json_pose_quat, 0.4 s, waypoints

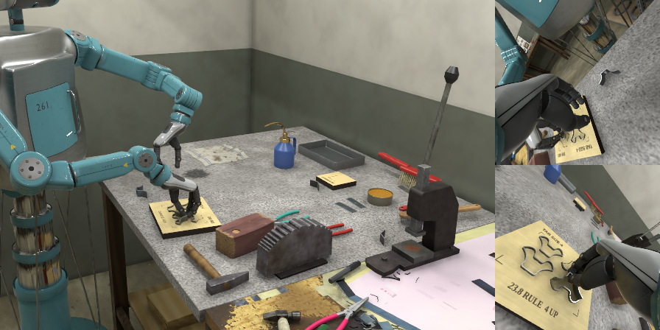R 531 15 37, 8 5 -100, 80 59 10, 0, tips 15 40 124, 24 51 125, 7 52 124. L 414 168 113, 24 -5 -97, 61 79 11, 24, tips 16 -27 124, 23 -66 125, 7 -66 125. Base. Camera 1104 -1279 717, -27 90 -35, 96 29 2
{"right": {"position": [0.531, 0.015, 0.037], "rotation": [0.025, 0.449, 0.892, 0.042], "gripper": 0.000, "thumb": [0.015, 0.040, 0.124], "index": [0.024, 0.051, 0.125], "middle": [0.007, 0.052, 0.124]}, "left": {"position": [0.414, 0.168, 0.113], "rotation": [0.120, 0.327, 0.937, 0.017], "gripper": 0.024, "thumb": [0.016, -0.027, 0.124], "index": [0.023, -0.066, 0.125], "middle": [0.007, -0.066, 0.125]}, "base": [0.000, 0.000, 0.000]}

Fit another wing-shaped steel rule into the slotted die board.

{"right": {"position": [0.532, 0.015, 0.036], "thumb": [0.016, 0.043, 0.123], "index": [0.023, 0.049, 0.125], "middle": [0.006, 0.050, 0.124]}, "left": {"thumb": [0.016, -0.026, 0.125]}}
